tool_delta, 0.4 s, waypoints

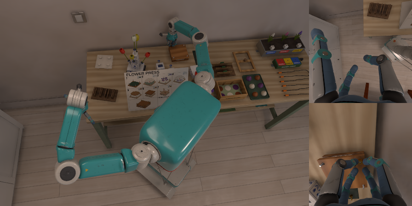R 188 1317 1194, 1 100 -1, 66 0 75, 17, tips 0 -16 124, 17 0 123, 0 15 123, -17 0 122. L -335 980 445, -25 94 21, 64 0 76, 24, tips 0 19 123, 94 0 110, 0 -18 123, -96 0 108. Base. Camera 1390, 4 89 45, 100 -4 0

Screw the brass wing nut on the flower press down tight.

R500501495501501405502t500499499i500500501m500501500r501500500 L500500500500500500499t500499500i502500498m500499500r500500500 B500500499
